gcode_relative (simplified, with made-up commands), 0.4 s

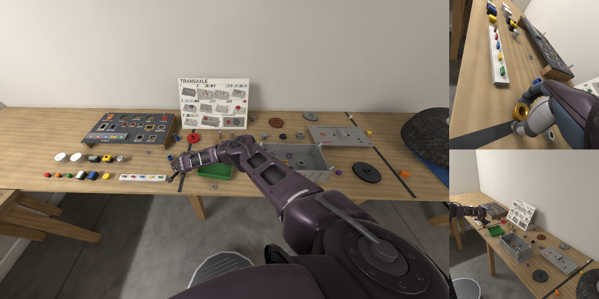R 571 53 16, 0 0 -100, 92 40 0, 33, tips 13 16 104, 20 61 106, 6 62 105, -8 34 55, -18 33 50. Base. Head -20 50. Camera 124 -28 672, 60 -22 -77, -34 -94 0

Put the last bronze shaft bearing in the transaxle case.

G91 G1 X0.0 Y-0.1 Z-0.3 A0.0 B0.0 C0.0 S8.1
M100 (thumb) 1.0 12.1 -2.9
M100 (index) -0.9 -4.4 -1.3
M100 (middle) -1.1 -3.8 -1.5
M100 (ring) 0.1 0.3 -1.5
M100 (little) 0.7 -0.1 -1.4
